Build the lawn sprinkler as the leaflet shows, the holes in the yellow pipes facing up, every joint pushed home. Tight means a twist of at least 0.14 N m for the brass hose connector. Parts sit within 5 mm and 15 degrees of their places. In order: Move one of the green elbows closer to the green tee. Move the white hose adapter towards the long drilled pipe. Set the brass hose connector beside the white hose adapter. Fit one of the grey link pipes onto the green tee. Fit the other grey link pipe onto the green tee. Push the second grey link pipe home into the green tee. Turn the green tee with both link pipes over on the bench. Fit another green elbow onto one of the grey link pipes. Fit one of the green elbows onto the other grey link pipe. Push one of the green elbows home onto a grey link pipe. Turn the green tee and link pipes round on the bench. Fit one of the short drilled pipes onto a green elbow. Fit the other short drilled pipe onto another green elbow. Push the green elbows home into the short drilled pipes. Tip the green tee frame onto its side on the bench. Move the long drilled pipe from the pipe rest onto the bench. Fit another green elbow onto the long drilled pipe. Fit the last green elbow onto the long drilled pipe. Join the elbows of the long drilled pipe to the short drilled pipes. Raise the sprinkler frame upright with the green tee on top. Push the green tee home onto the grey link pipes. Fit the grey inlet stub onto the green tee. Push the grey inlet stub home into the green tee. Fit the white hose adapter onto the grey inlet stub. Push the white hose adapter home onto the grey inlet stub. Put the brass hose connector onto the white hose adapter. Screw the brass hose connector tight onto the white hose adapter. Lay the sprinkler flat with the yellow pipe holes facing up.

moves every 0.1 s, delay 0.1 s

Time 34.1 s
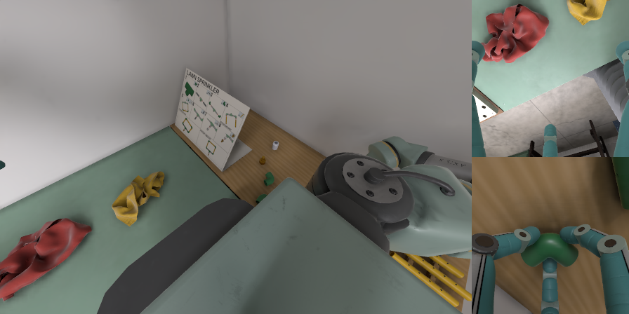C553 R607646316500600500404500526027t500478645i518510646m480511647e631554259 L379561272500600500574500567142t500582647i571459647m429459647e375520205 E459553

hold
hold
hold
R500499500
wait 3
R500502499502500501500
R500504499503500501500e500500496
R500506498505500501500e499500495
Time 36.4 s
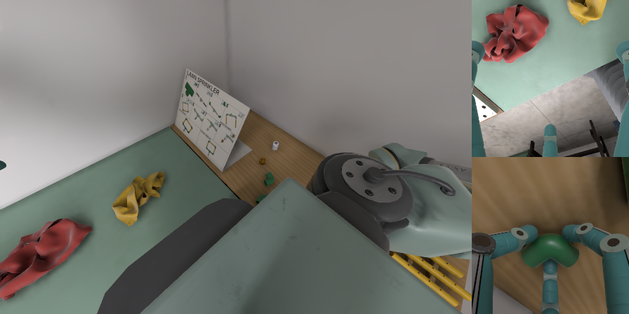C553 R607649317498600506404497526035t500474646i521512646m477513647e631553258 L379561273500600500574500567142t500582647i571459647m429459647e375520205 E459553

Rt500496501i509505501m496503500
Ri506504500m498501500
Ri505503500
Rt500499500e500498504
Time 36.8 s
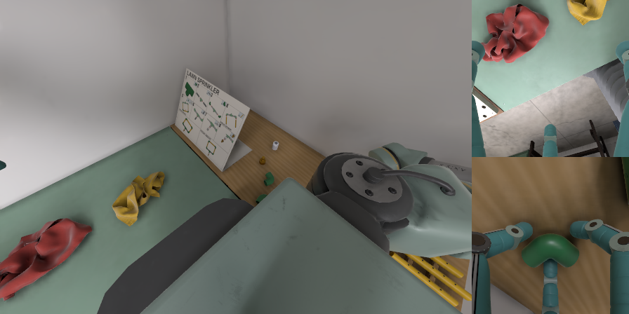C553 R607649317498600506404497526049t500469646i529517646m472516646e631553258 L379561272500600500574500567142t500582647i571459647m429459647e375520205 E459553

Ri499499500e501494504
R500491498t500498500i497498500e500482508
R501477498t500503499m504498499e499464508
R495466504t500508498i491495498m510494497e497454518
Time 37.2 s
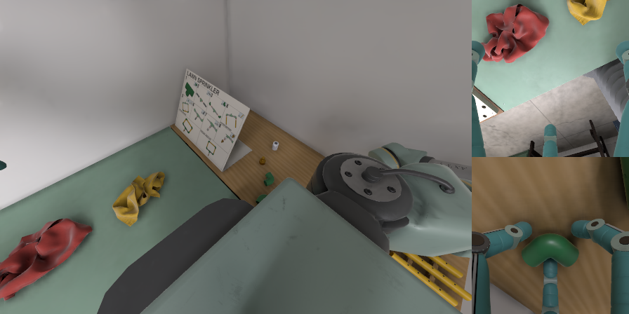C553 R607648317498600506404497526050t500468646i529517646m472516646e631551259 L379561272500600500574500567142t500582647i571459647m429459647e375520205 E459553

R484462515t500513496i486492495m516491494e497458527
R471468529499501500500t500496501i501500501m497502501e499476540
R460478541
R454486549498501500500
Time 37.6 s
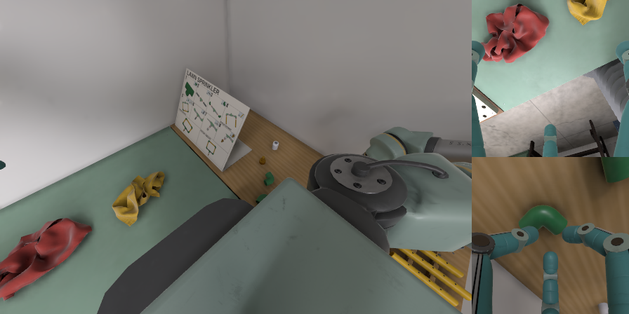C553 R600636324499600505404497527040t500471646i525514646m477514645e631538270 L379561273500600500574500567142t500582647i571459647m429459647e375520205 E459553

R450491553i503502501
R449492555499501500500
R449493555499501500500
R448492555499502500500
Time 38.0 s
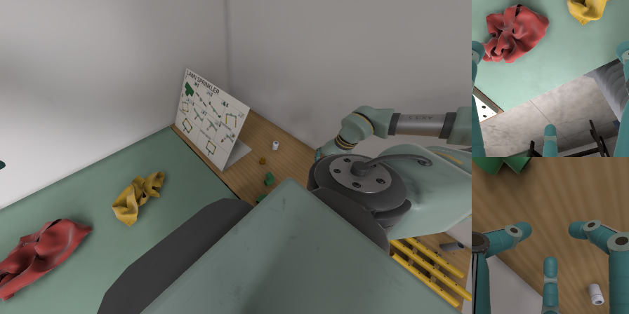C553 R584634340499600503404498528047t500468646i527516647m473516646e628542293 L379561272500600500574500567142t500582647i571459647m429459647e375520205 E459553

R448492554
R448492554499502499500
R448493554
R449493554499501499500
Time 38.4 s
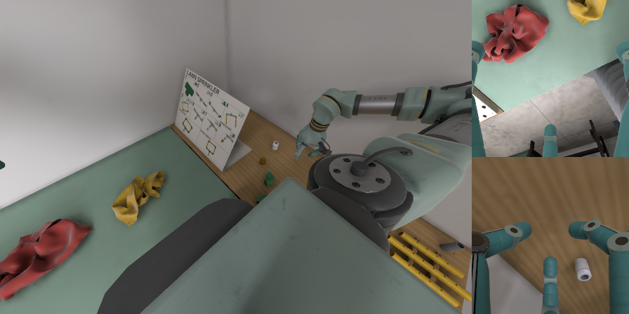C553 R570632355499600502404499529047t500468646i527516647m473516646e622546309 L379561272500600500574500567142t500582647i571459647m429459647e375520204 E459553

R449493554499501500500
R454496547499501500500
R464504536
R477508523
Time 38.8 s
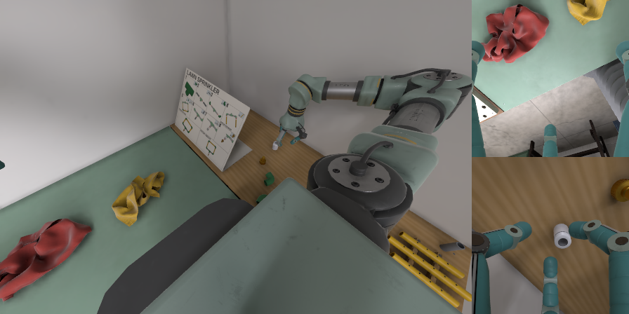C554 R555631371500600500405500530048t500468646i527516647m473516646e610552327 L379561272500600500574500567142t500582647i571459647m429459647e375520204 E459553

R488507511
hold
R499500500
hold
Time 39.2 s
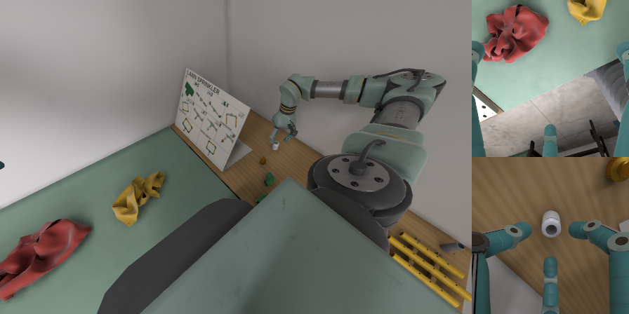C554 R551634376500600500405500531048t500468646i527516647m473516646e604555334 L379560272500600500574500567142t500582647i571459647m429459647e375520204 E459553

hold
hold
R499508499
R499517499
R499523499
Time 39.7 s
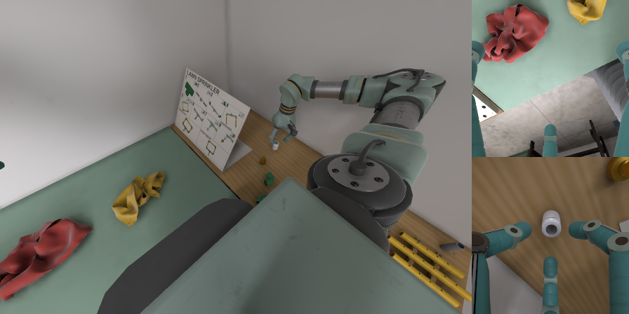C554 R551634376500600500405500531048t500468646i527516647m473516646e604555334 L379561272500600500574500567142t500582647i571459647m429459647e375520204 E459553

R499523499
R499521500500500500500
R500519499
R500513499
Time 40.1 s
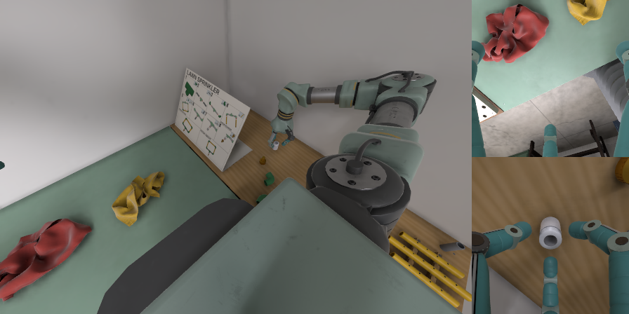C554 R550642376500600500405500531048t500468646i527516647m473516646e602557336 L379561272500600500574500567142t500582647i571459647m429459647e375520204 E459553

hold
hold
hold
hold
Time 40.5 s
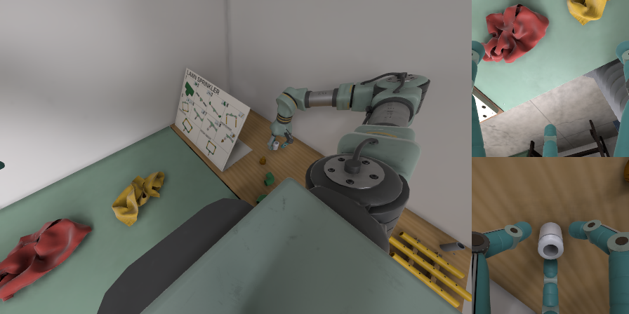C554 R550645376500600500405500531048t500468646i527516647m473516646e602558336 L379561272500600500574500567142t500582647i571459647m429459647e375520204 E459553

Rt500504500i495498500m504498500
hold
Rt500504500i495497500m504498500
Rt500504500i496497500m503498500
Rt500504500i496497500m503498500
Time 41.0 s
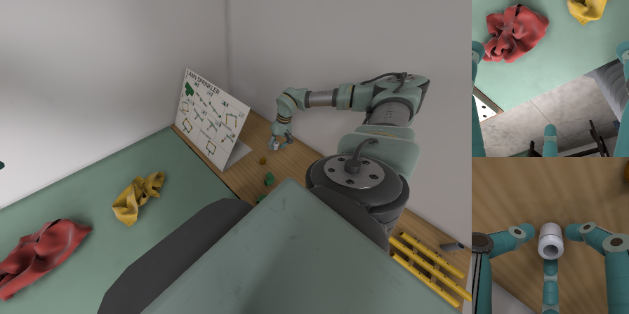C554 R550645376500600500405500531037t500473646i522513647m477514646e602558336 L379561272500600500574500567142t500582647i571459647m429459647e375520204 E459553

Rt500504500i495497500m503498500
Rt500504500i495497500m504498500
Rt500504500i495497500m504498500
Rt500504500i495497499m504498500
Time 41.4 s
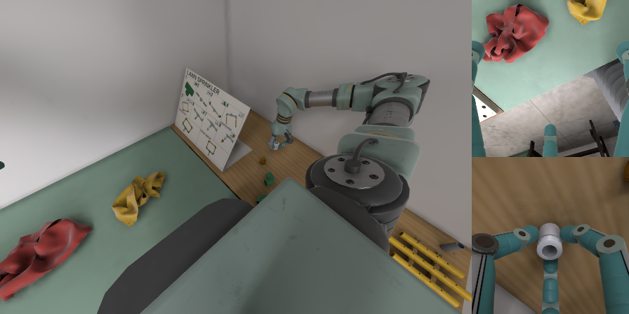C554 R550645376500600500405500531028t500478646i517510647m481512646e602558336 L379561272500600500574500567142t500582647i571459647m429459647e375520204 E459553

Rt500504500i497499499m504497500
Rt500503499i495497498m504497499
Rt500509496i487493493m511493494
Rt500514493i480488488m518489489
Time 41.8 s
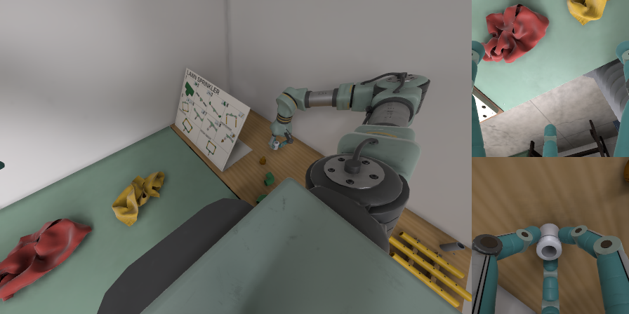C554 R550645376500600500405500531023t500480647i515509647m482510647e602558336 L379561272500600500574500567142t500582647i571459647m429459647e375520204 E459553

Rt500513494i483490490m517491490
hold
hold
hold
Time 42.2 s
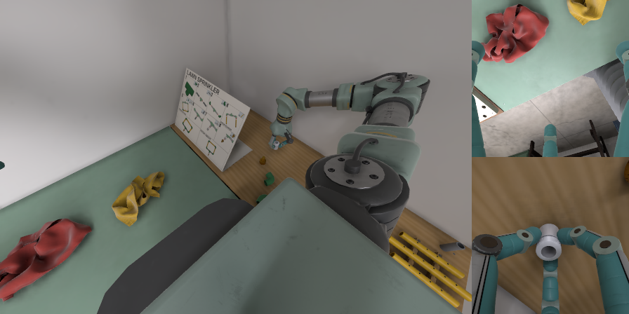C554 R550645376500600500405500531022t500480646i514508646m483510646e602558336 L379561272500600500574500567142t500582647i571459647m429459647e375520204 E459553

hold
R500491499
R500478499
R501463497
R504454494
R514455485
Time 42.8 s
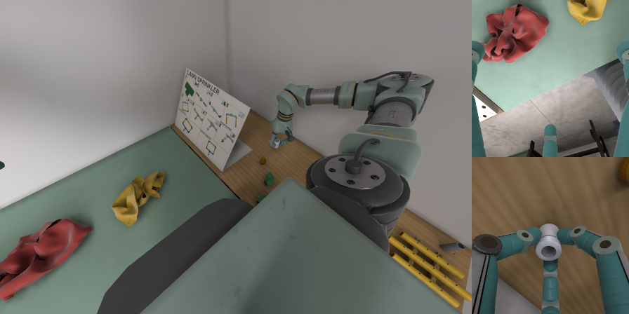C554 R550639376500600500405500531022t500480646i514508646m483510646e604556334 L379561272500600500574500567142t500582647i571459647m429459647e375520204 E459553

R528463474e528487471
R541474463e535486459
R549483456e538485450
R553488453e538485443
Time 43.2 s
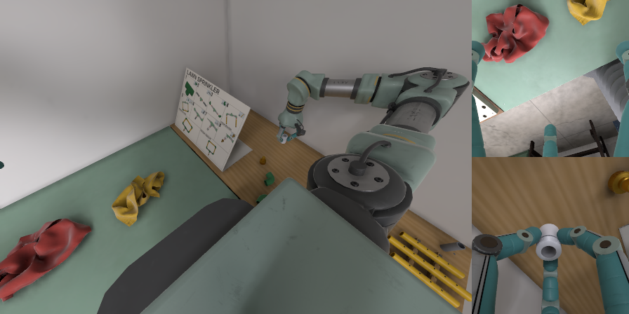C554 R557628370500600500405500531022t500480646i514508646m483510646e611552327 L379560272500600500574500567142t500582647i571459647m429459647e376520204 E459553

R554492451e534485441
R554495451e531485438
R553496451e527485436
R553498451t500513494i484490491
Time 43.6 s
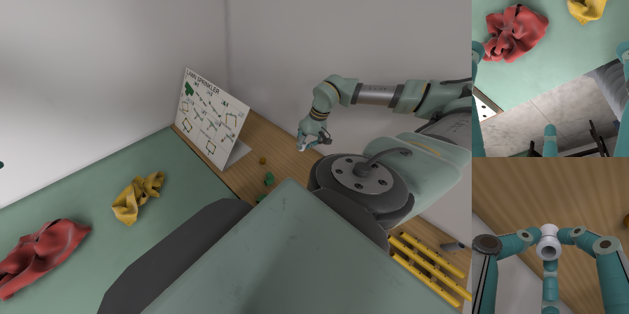C553 R576626354500600501405500531022t500480646i514508646m483510646e625546303 L379560272500600500574500567142t500582647i571459647m429459647e375520204 E459553

R554499451
R554499450
R554498451e510485432
R554498451e505487435
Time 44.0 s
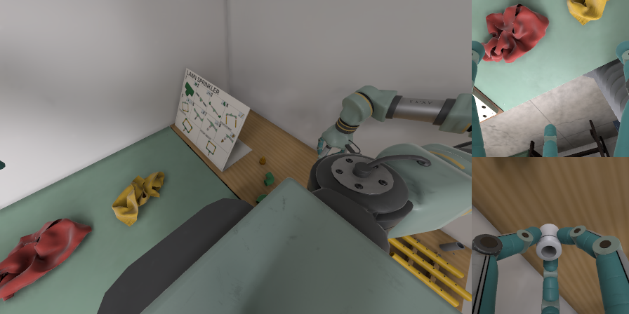C553 R593626340500600500405500530022t500480646i515508646m484510646e630541282 L379561272500600500574500567142t500582647i571459647m429459647e375520204 E459553

R554498451t500514493i483489490e501488436
R554499451e498489437
R554501451i482489489m517490490
R553505451t500514493e491478454
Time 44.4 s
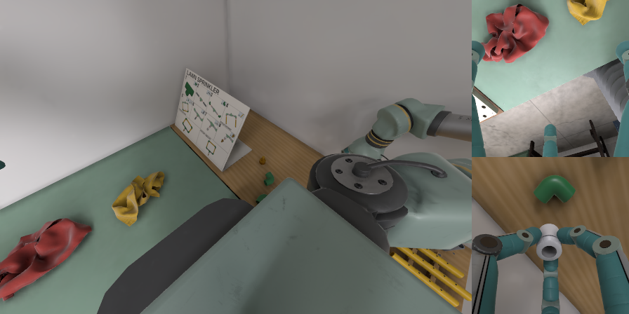C553 R608626327500600500405500531021t500481646i515508646m484510646e631538267 L379561272500600500574500567142t500582647i571459647m429459647e375520205 E459553

R553510452i481489489e488460476
R553515453m518489489e487453495
R552519455e489460503
R548521459e494479503
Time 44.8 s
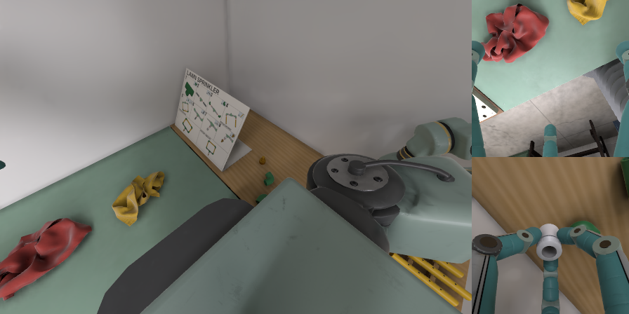C553 R624629313499600500405499530021t500481646i515508646m484510646e628529256 L378561273500600500574500567142t500582647i571459647m429459647e375520205 E459553

R541521464e498495499
R531520472e501502501
R521519481e502504507
R511519489e503503515
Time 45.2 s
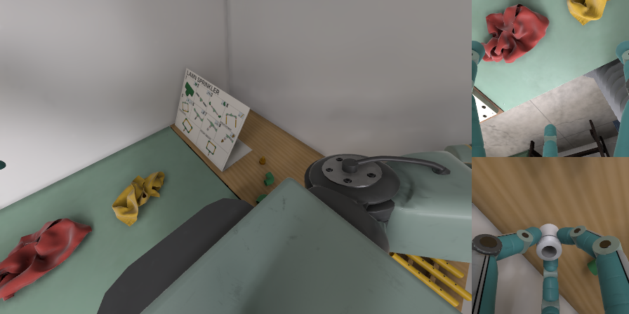C553 R639637301500600500405500531021t500480646i515508646m484510646e626525256 L379561273500600500574500567142t500582647i571459647m429459647e375520205 E459553

R505519495e503502521
R501516497e503502520
R501510498e502501514
hold
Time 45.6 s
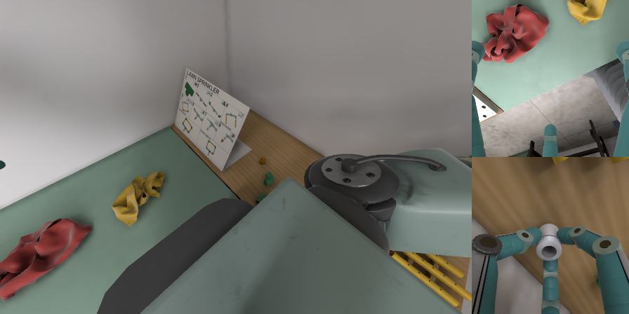C553 R641642299500600500405500530021t500480646i515508646m484510646e627525261 L378561273500600500574500567142t500582647i571459647m429459647e375520205 E459553

hold
hold
hold
hold
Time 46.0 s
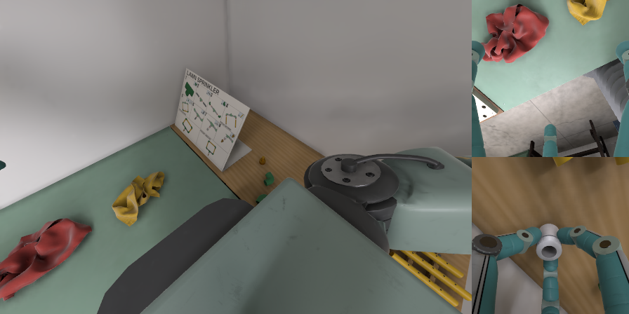C553 R641643299500600500405500531021t500480646i515508646m484510646e627526263 L379561273500600500574500567142t500582647i571459647m429459647e375520205 E459553

R500502500499500501500
R500504500498500501500
R500507500497500501500
R500507499497500501500
hold
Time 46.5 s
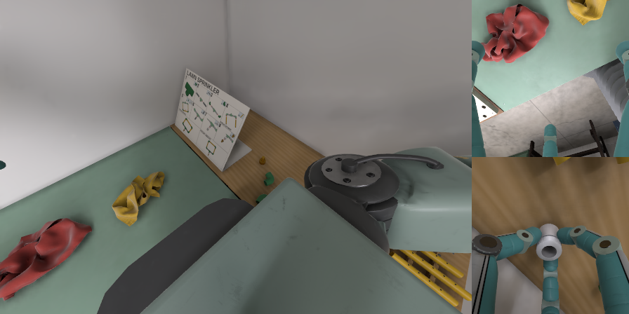C553 R641645299499600498405500530021t500480646i515508646m484510646e628527265 L378561273500600500574500567142t500582647i571459647m429459647e375520205 E459553

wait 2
Rt500512495i486491492m513492493
Rt500504498i495497498m505497498
Rt500499500i501500500m499500500
Rt500498500i502501500m499501500
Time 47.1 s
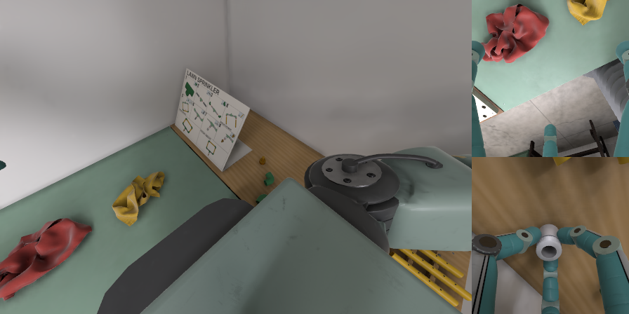C553 R641646299499600497405500530023t500479646i515508647m483510646e628528265 L379561273500600500574500567142t500582647i571459647m429459647e375520205 E459553

Rt500497500i503502500m498502500
Rt500496500i503502500m497502500
Rt500489500i511507500m490505500
Rt500492500i510506500m492504501
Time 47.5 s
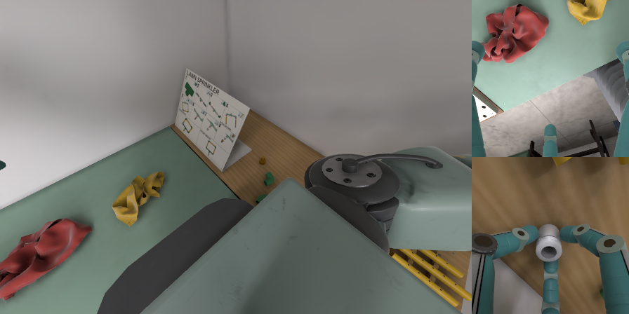C553 R641646299499600496405500530031t500475646i519510647m480512646e628528265 L379561272500600500574500567142t500582647i571459647m429459647e375520205 E459553

hold
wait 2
Rm499500500
R500497499
R500485500
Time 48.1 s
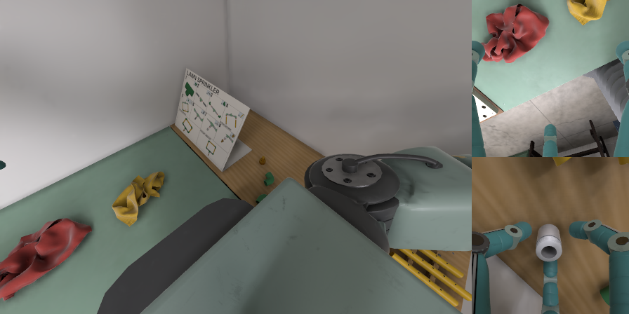C553 R641646299499600496405500530048t500468646i528516647m473516647e628528265 L378561273500600500574500567142t500582647i571459647m429459647e375520205 E459553

R499472501e492477500
R489464506500498500500e488466508
R476465513500496500500e486463516
R460475521500494501500e487468527
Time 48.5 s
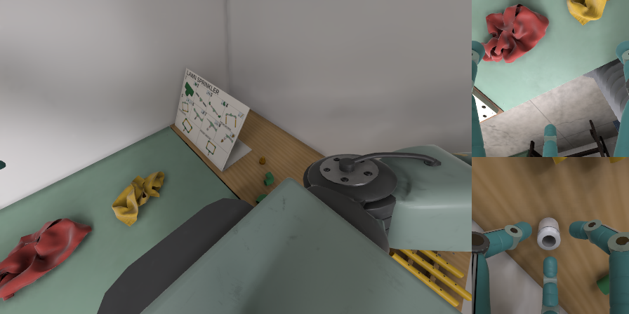C553 R639638300499600496404500530048t500468646i528516647m473516647e625519267 L378561273500600500574500567142t500582647i571459647m429459647e375520205 E459553

R448486527501493501500e489476536
R441494530501492501500e489482545
R437498531501492501500e489487548
R437499531501491500500e490493547
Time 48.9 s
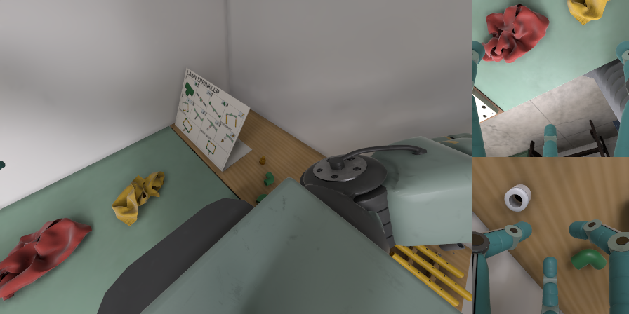C553 R624634308499600497403500522048t500468646i528516647m473516647e622512279 L379561273500600500574500567142t500582647i571459647m429459647e375520205 E459553

R436499531501491500500e492499543
R436498531501491500500e494505539
R436498531501492501500
R437498531501492501500
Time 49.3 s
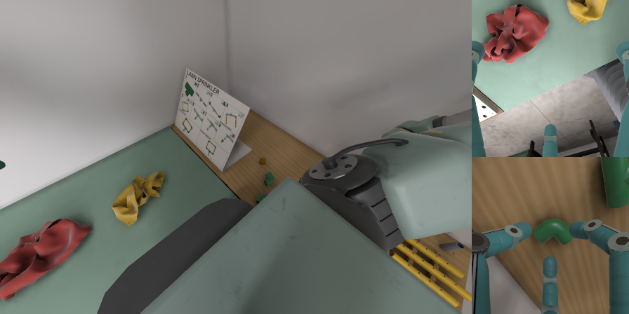C553 R607634317499600497401500514048t500468646i528516647m473516647e620512289 L379561272500600500574500567142t500582647i571459647m429459647e375520205 E459553

R437498531501492501500
R437498531502491500500
R437498531502491500500
R437498531501491500500
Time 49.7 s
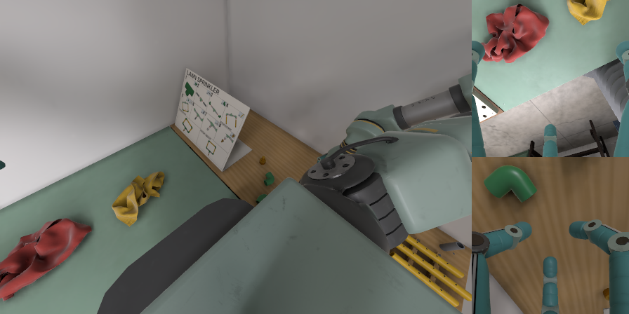C553 R584634328499600498400499503048t500468646i528516647m473516647e618520304 L379561272500600500574500567142t500582647i571459647m429459647e375520205 E459553

R437498531501491500500
R437498532501491500500
R437498532501492500500
R437498532501492500500
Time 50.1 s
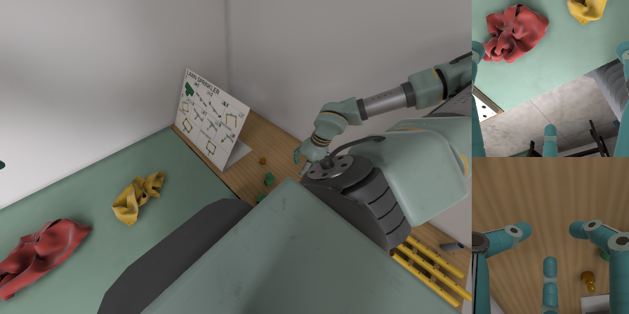C553 R567633337500600498400500495048t500468646i528516647m473516647e616529314 L379561272500600500574500567142t500582647i571459647m429459647e375520204 E459553

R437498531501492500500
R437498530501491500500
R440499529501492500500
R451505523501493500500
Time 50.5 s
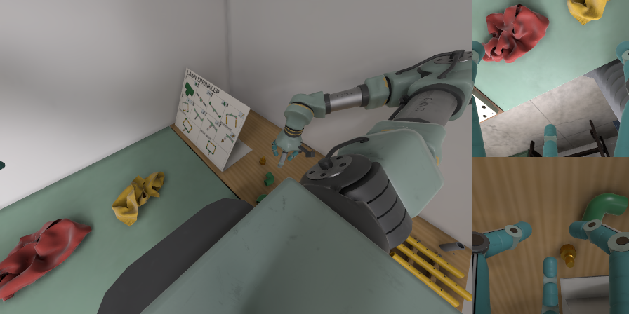C553 R545633348500600499401500484048t500468646i528516647m473516647e606551332 L379561272500600500574500567142t500582647i571459647m429459647e375520204 E459553

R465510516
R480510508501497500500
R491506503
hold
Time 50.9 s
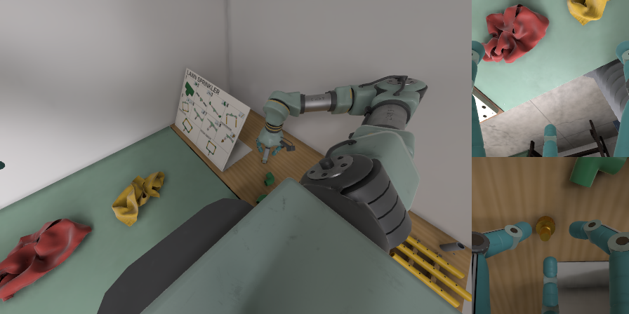C554 R534636353500600500402500479048t500468646i528516647m473516647e600561337 L379561272500600500574500567142t500582647i571459647m429459647e375520204 E459553

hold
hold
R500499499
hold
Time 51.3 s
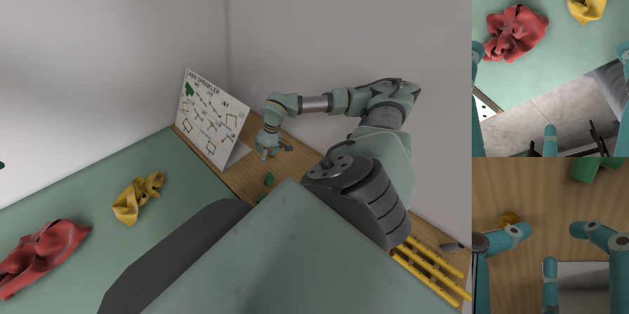C553 R534637353500600500402500479048t500468646i528516647m473516647e600562337 L379561272500600500574500567142t500582647i571459647m429459647e375520204 E459553

hold
R510496507
R521494516
R534490526
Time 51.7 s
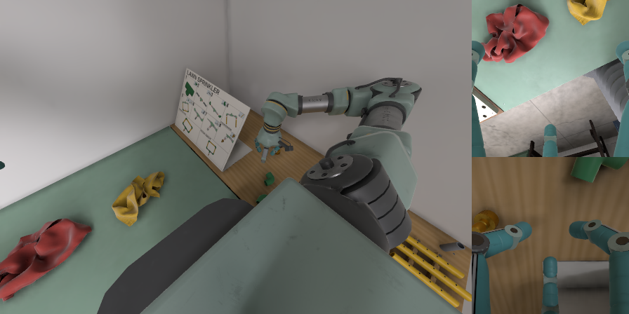C554 R536636355500600500402500479048t500468646i528516647m473516647e601560336 L379561272500600500574500567142t500582647i571459647m429459647e375520204 E459553

R540490531
R536496527
R527504520
R515507511
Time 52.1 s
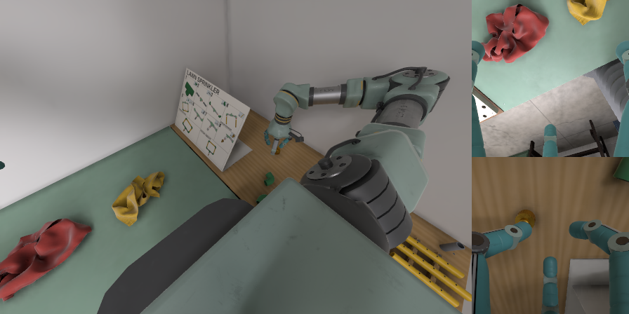C553 R546635364500600500402500479048t500468646i528516647m473516647e605553333 L379561272500600500574500567142t500582647i571459647m429459647e375520204 E459553

hold
hold
hold
hold
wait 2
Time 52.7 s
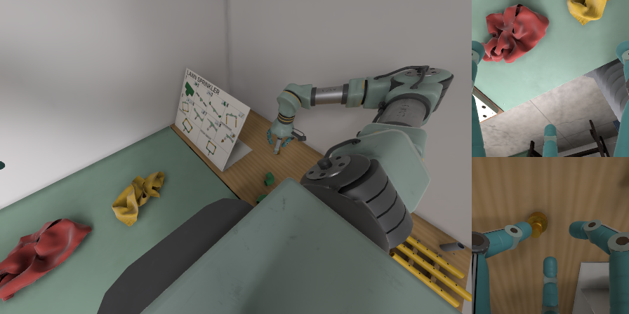C554 R548637366500600500402500479048t500468646i528516647m473516647e605553333 L379561272500600500574500567142t500582647i571459647m429459647e375520204 E459553

R500499498
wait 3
R506507503
R511516508
R513522509
R509523507500500501500
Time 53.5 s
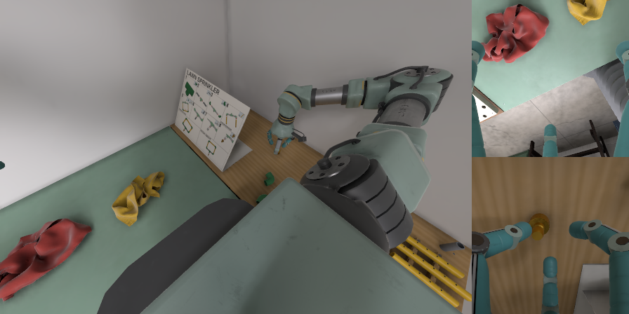C553 R549638367500600500402500479048t500468646i528516647m473516647e605553333 L379561272500600500574500567142t500582647i571459647m429459647e375520204 E459553

R505522503
R502520500
R501514499
R500508498
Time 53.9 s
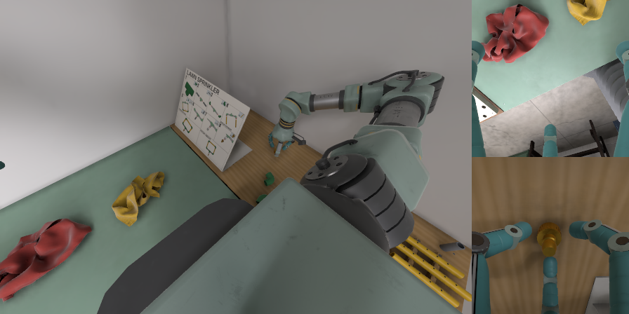C554 R551646369499600500402499479048t500468646i528516647m473516647e604555334 L379561272500600500574500567142t500582647i571459647m429459647e375520204 E459553

hold
hold
hold
hold
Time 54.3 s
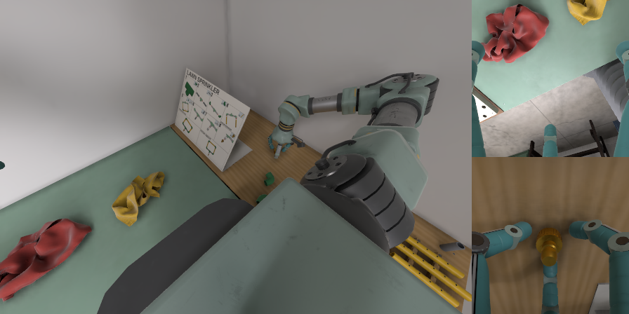C554 R552648369499600500402499479048t500468646i528516647m473516647e604557334 L379561272500600500574500567142t500582647i571459647m429459647e375520204 E459553

Rt500504500i496498500m504498500
R500498499
Rt500504500i496498500m504498500
Rt500504500i496497500m504498500
Rt500504500i496497500m504498500
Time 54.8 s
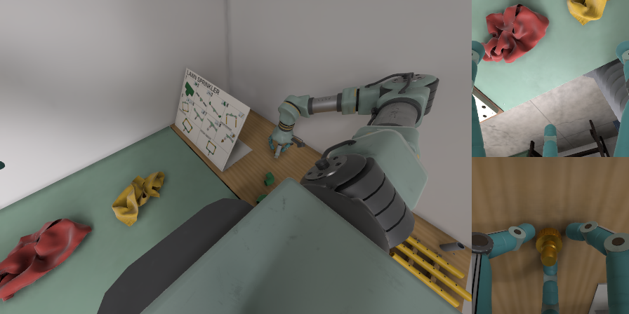C554 R552648369499600500402499479039t500473646i524514647m476514647e604557334 L379561272500600500574500567142t500582647i571459647m429459647e375520204 E459553

Rt500504500i496497500m504498500
Rt500504501i495498500m504497500
Rt500504501i495498500m504497500
Rt500504500i495498500m504497500
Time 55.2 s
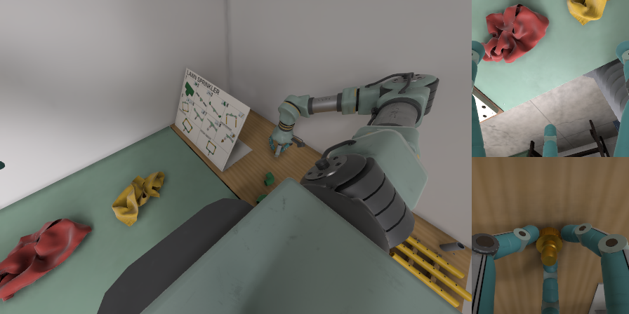C554 R552648369499600500402499479028t500478647i519511647m481511647e604557334 L379561272500600500574500567142t500582647i571459647m429459647e375520204 E459553

Rt500501500i498499500m501500500
Rt500507497i492495496m508495496
Rt500513494i485491491m516491491
Rt500517491i480488487m521488487
Rt500514493i483490490m517490490
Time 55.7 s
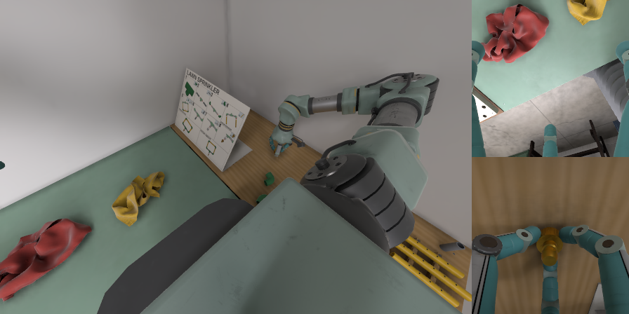C554 R552648369499600500402499479024t500480646i516510646m483510646e604557334 L379561272500600500574500567142t500582647i571459647m429459647e375520204 E459553

Rt500511495i487492493m514492493
hold
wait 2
R500491499
R500477499
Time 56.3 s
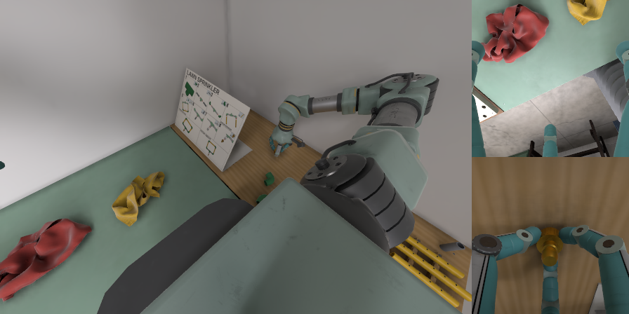C554 R552648369499600500402499479024t500480646i516510646m483510646e604556334 L379561272500600500574500567142t500582647i571459647m429459647e375520204 E459553

R502462497
R504452494
R512453485
R524461471e519459474
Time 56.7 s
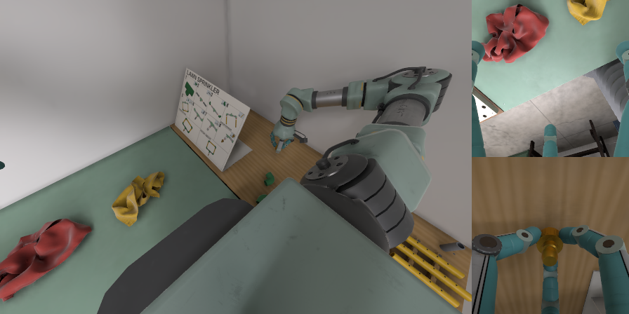C554 R552638368499600500402499479024t500480646i516510646m483510646e607549331 L379561272500600500574500567142t500582647i571459647m429459647e375520204 E459553

R536472458e523451464
R543482449e522448458
R547488445e519449455
R548492443
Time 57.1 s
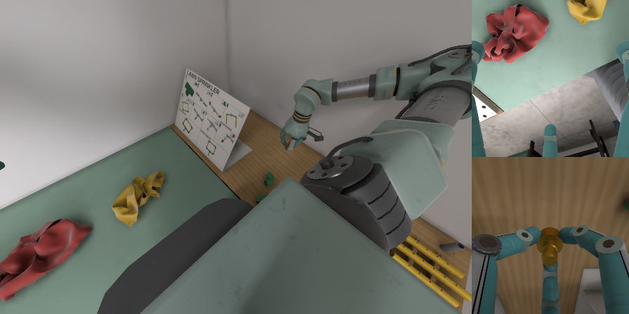C553 R563629356500600500402500479023t500480646i516510646m483510646e614533319 L379561272500600500574500567142t500582647i571459647m429459647e375520204 E459553

R548494443
R547496443
R547498443
R548498443
